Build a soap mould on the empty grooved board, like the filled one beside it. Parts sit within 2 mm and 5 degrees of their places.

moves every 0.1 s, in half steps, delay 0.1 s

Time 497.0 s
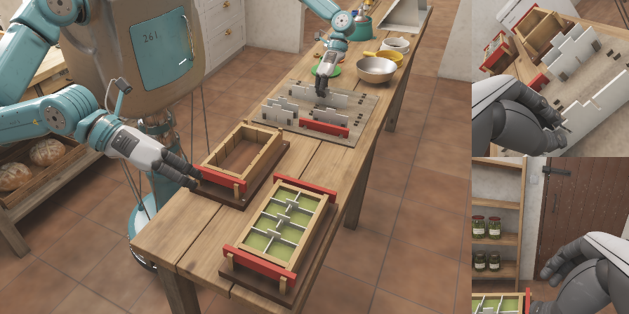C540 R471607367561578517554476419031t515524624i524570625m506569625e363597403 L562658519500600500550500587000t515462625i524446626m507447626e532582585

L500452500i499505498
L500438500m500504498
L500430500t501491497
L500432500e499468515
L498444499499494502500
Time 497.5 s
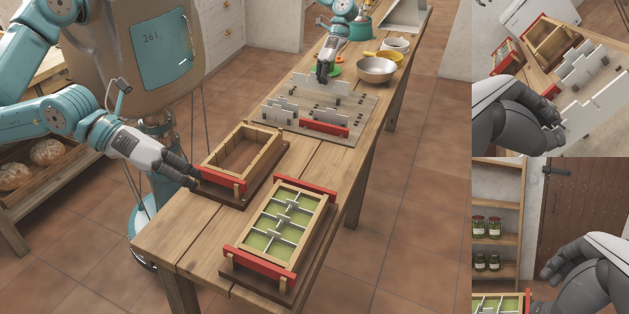C540 R471607367561578517554476419031t515524624i524570625m506569625e363597403 L562644519500600500550500587000t515460624i524446625m506446625e532577589

L494462493499482502500
L487474487500472500500
L477476475500466500500
L466478461500464500500
L455480451500462500500
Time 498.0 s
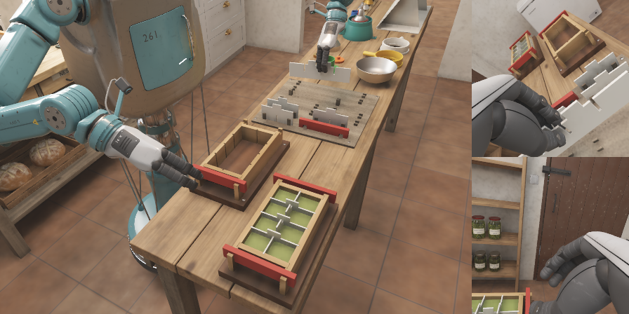C540 R471607367561578517554476419031t515524624i524570625m506569625e363597403 L559634516500600500533500594000t515460624i524446625m506446625e530572594

L444482440500462500500
L436484431498462500500
L433488426499462502500
L430490422499464502500e521502458
L429492420500464500500
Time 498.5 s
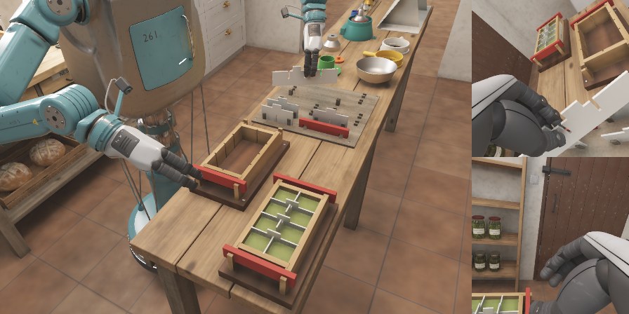C540 R471607367561578517554476419031t515524624i524570625m506569625e363597403 L544630500500600500500500600000t515460624i524446625m506446625e531571593

L427494421500464500500
L427498421498466500500
L429500420498466500500
L429502420500466500500
L429504420500466500500e505530377
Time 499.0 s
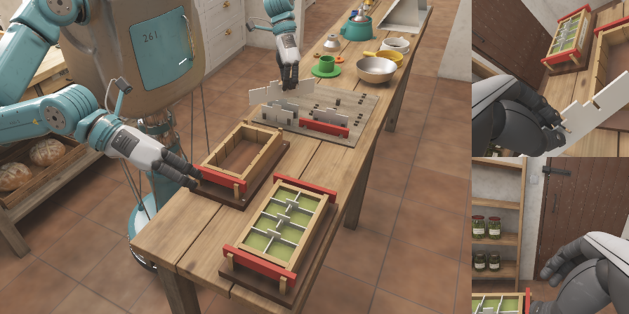C540 R471607367561578517554476419031t515524624i524570625m506569625e363597403 L525629479500600500469500595000t515460624i524446625m506446625e537576573

L427508421498464500500e491532370
L430508422498462500500e478532367
L433512426500462500500e467530372
L438516433500462500500
L445518441500462500500
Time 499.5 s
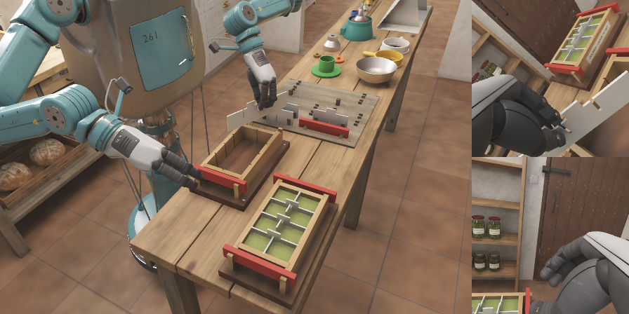C540 R471607367561578517554476419031t515524624i524570625m506569625e363597403 L506631458500600500440500580000t515460624i524446625m506446625e533584539

L453520450500464500500
L464520461500466500500
L476520477500470500500
L488516486498476500500
L494514493498482500500
